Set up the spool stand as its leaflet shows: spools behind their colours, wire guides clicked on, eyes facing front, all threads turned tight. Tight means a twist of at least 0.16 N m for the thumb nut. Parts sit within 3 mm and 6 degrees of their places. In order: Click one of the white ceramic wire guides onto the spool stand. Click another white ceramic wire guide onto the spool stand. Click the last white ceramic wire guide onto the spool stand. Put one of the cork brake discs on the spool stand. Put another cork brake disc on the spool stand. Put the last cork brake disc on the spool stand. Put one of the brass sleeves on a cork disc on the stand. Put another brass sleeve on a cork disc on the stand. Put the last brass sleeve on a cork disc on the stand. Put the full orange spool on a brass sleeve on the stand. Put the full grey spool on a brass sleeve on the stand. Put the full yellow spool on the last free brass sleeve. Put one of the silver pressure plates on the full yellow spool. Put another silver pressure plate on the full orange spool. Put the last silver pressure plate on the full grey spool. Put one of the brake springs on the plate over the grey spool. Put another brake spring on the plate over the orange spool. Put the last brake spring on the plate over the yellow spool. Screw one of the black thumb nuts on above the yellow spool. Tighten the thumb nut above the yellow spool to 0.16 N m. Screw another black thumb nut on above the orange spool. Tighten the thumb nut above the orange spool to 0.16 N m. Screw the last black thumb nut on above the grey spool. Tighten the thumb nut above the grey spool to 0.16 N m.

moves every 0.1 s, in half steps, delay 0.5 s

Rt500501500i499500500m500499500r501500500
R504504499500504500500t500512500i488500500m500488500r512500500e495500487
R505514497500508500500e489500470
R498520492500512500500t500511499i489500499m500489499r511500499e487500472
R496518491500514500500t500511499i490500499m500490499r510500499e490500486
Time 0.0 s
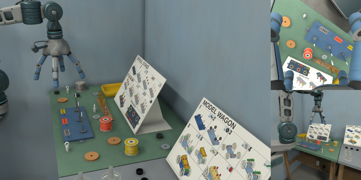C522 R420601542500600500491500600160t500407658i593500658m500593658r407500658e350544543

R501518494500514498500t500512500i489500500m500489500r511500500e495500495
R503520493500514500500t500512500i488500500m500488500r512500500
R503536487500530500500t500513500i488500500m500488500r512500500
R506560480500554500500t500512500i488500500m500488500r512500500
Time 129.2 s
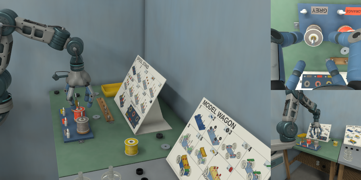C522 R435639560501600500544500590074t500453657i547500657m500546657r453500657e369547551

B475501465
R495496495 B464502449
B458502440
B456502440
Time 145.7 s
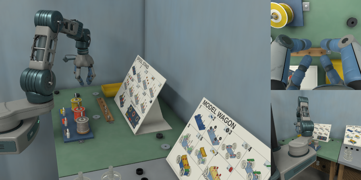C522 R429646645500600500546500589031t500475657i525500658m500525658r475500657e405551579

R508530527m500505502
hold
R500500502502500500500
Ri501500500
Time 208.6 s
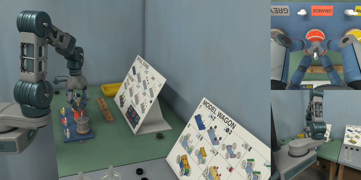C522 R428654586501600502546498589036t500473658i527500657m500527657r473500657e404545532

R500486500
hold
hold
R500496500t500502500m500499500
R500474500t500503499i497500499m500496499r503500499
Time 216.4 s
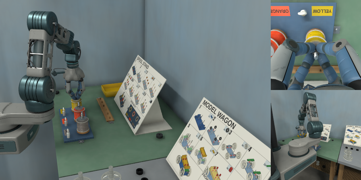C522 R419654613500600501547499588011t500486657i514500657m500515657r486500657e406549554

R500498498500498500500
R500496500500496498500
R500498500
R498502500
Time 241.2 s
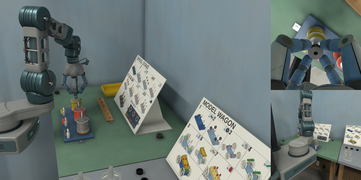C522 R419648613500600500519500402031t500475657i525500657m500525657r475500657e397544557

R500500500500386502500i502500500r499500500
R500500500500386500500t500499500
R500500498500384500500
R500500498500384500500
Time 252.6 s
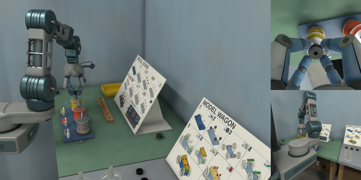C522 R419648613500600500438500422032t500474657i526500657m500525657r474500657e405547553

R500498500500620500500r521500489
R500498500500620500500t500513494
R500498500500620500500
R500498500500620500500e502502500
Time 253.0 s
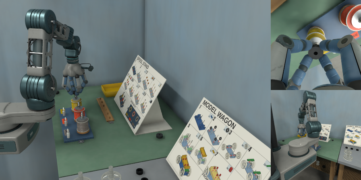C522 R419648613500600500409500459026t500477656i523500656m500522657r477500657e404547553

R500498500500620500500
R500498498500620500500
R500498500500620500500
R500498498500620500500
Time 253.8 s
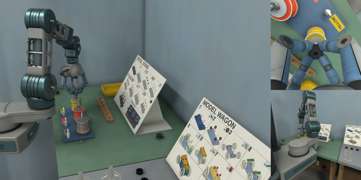C522 R419649614501600500477500597024t500478656i522500656m500521656r478500656e404546553

R500498498500620500500
R500498498500620500500
R500498498500620500500
R500498498500620500500
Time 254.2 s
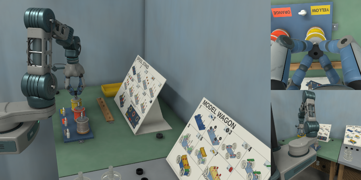C522 R419649614500600500560500580024t500478656i522500656m500521656r478500656e403546554

R500498500500620500500
R500498500500620500500
R500498498500620500500
R500498500500612500500e496498499
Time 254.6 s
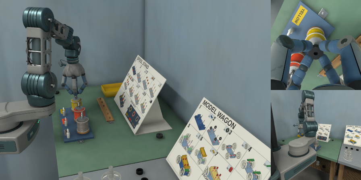C522 R419649614500600500600500504024t500478656i522500656m500521656r478500656e402545555

R498498500500570500500
R500498500500526500500
hold
hold
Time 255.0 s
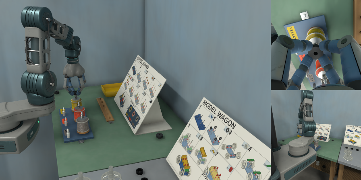C522 R419649613500600500567500426024t500478656i522500656m500521656r478500656e400545556

hold
hold
hold
R500496500
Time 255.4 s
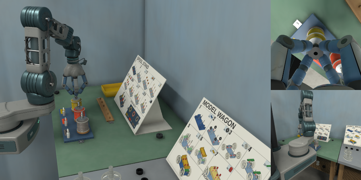C522 R419649613500600500530500405024t500478656i522500656m500521656r478500656e399545556

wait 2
Rt500506497i490500495m500489494r511500495
R500496500502498500500t500499500i501500500m500499500r501500500
R500496500502490500500t500498500i502500500m500502500r498500500
R500498500500476500500t500497500i503500500m500503500r497500500
R500498500500438500500
R500500500500402500500t500499500
R500500498500386500500
R500500498500382500500
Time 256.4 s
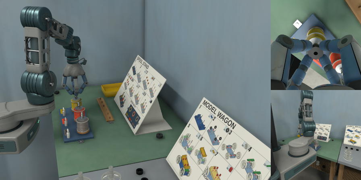C522 R419648613500600500532500405027t500477656i523500656m500523657r477500657e399545556

R500500500500380500500
R500500500500380500500t500498500i502500500m500503500r498500500
R500500500500382500500t500497501i503500501m500504500r497500500
R500500500500382500500i503500501
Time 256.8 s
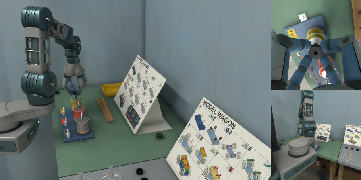C522 R419648614500600500575500434032t500474656i525500656m500525657r475500657e400545555

R500500500500380500500t500498501m500502501r498500501
R500500498500380500500
R500500500500382500500i501500501r499500501
R500500500500382500500
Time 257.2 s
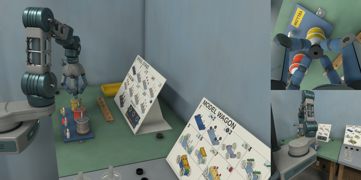C522 R419648614500600500599500515034t500473656i526500656m500526657r474500657e402545555

R500500500500382500500
R500500500500380500500
R500500500500380498500
R500500500500382498500
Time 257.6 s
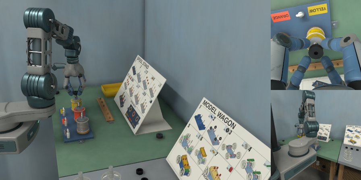C522 R419648613500600500552500586039t500471657i528500657m500529658r471500657e403546554

R500500498500382500500
R500498498500382500500
R500498500500380500500
R500500500500380500500
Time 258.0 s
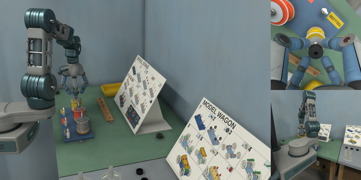C522 R419648614500600500468500595039t500471657i529500658m500529658r471500658e404546553

R500500500500380500500
R500500500500382500500
R500500500500382500500
R500500500502390500500
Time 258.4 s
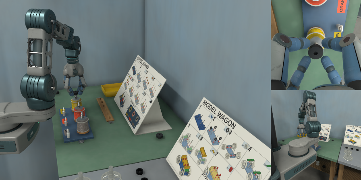C522 R419648613500600500407500536039t500471657i529500658m500529658r471500658e404547553

R500500500502430500500
R500500500500472500500
hold
hold
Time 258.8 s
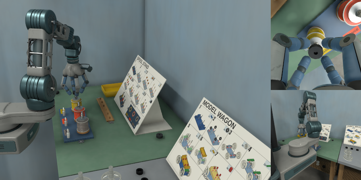C522 R419648613500600500412500452039t500471657i529500658m500529658r471500658e405547553

Rt500504501i494500500m500494500r506500500
R500498498500504500500
R500500500500506500500t500505500i494500500m500494500r506500500
R500500500500514500500t500503499i496500499m500496499r504500499
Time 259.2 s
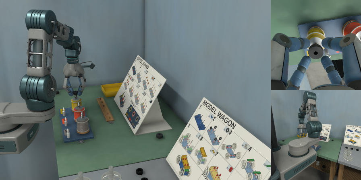C522 R419648614500600500441500419039t500471657i529500658m500529658r471500658e405547553

R500500500500548500500t500507497i489500495m500489495r511500495
R500500500500586500500t500512495i481500491m500482491r518500491
R500500500500606500500t500512494i480500490m500481490r519500490
R500498500500610500500t500512494i480500490m500481490r519500490
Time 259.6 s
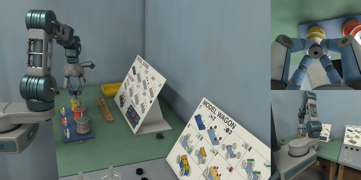C522 R419648613500600500439500421031t500474658i525500658m500525658r475500658e405547553

R500498500500610500500
R500498500500610500500t500513494i478500488m500479489r521500489
R500498500500608500500i477500487m500478488r522500488
R500498500500608500500t500514493
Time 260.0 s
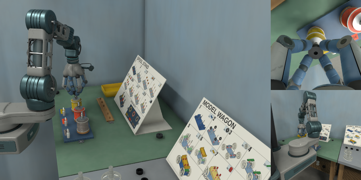C522 R419648613500600500411500453027t500477657i523500657m500523657r477500657e405547553

R500498500500610500500r523500488
R500498500498610500500
R500498500498610500500
R500498500500608500500e501502498
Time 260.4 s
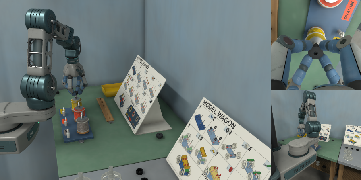C522 R419649614500600500405500532026t500477657i522500657m500522657r478500657e404547553

R500498498500608500500
R500498498500610500500
R500498500500610500500
R500498498500610500500
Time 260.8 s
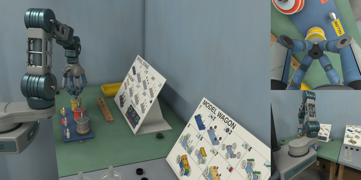C522 R419649614500600500457500590026t500477656i522500657m500522657r478500657e403546554

R500498498500608500500
R500498500500606500500
R500498498500598500500
R500498498500586500500
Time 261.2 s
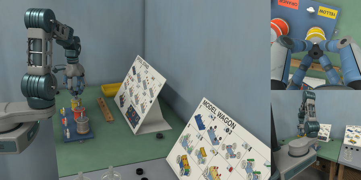C522 R419649614500600500535500594026t500477656i522500657m500522657r478500657e403546554

R500498500500572500500
R500498500500560500500
R500498500500548500500
R500498500500540500500
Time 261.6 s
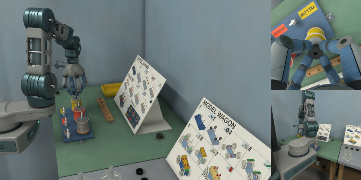C522 R419649614500600500591500542026t500477656i522500657m500522657r478500657e402546555

R500498500500536500500
R498498500502534500500
R498498500502536500500
R500498500500534500500
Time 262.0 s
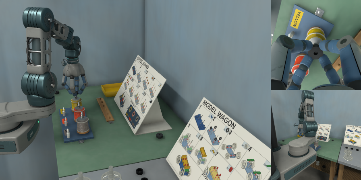C522 R419649614500600500600500493026t500477656i522500657m500522657r478500657e401545555

R500498500500526500500
R500498500500518500500
R500498500500514500500
R500498500500514500500
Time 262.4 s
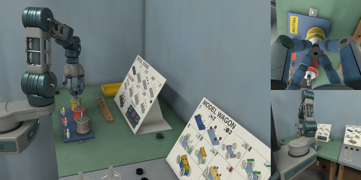C522 R419649613500600500595500468026t500477656i522500657m500522657r478500657e401545555

R500498500500514500500
R500498500500514500500
R500498500500522500500
R500498500500532500500
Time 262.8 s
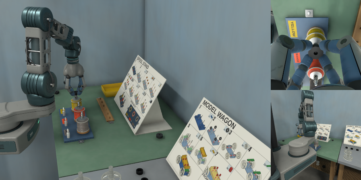C522 R419649613500600500588500452026t500477656i522500657m500522657r478500657e400545555

R498498500500536500500
R500498500500536500500t500512495
R500498498500536500500
R500498498502536500500
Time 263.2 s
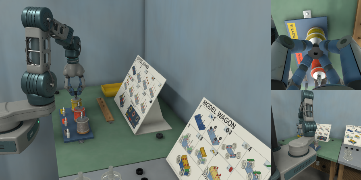C522 R419649614500600500583500444025t500478656i522500656m500522656r478500657e400545556

R500498500500528500500
R500500500500500500500
hold
hold
